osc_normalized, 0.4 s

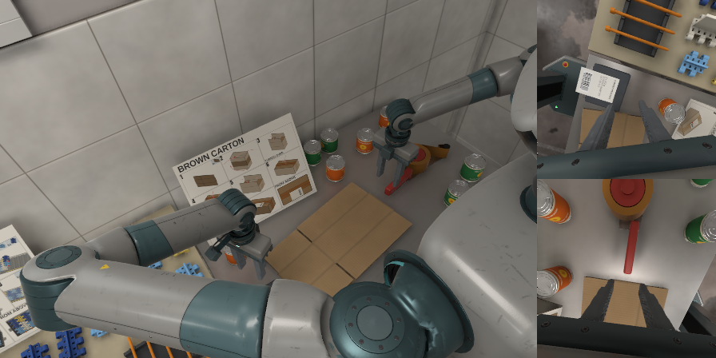R 517 -287 116, 0 0 -100, -98 -17 0, 50. L 452 251 188, -1 1 -100, 89 45 0, 50. Base. Camera -12 377 1077, 59 -27 -76, -52 -85 -10

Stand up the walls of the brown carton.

[0.000, -0.005, -0.002, 0.000, 0.000, 0.000, 0.21, -0.072, -0.339, -0.311, 0.006, -0.005, -0.325, 0.22, 0.000, 0.000, 0.000]
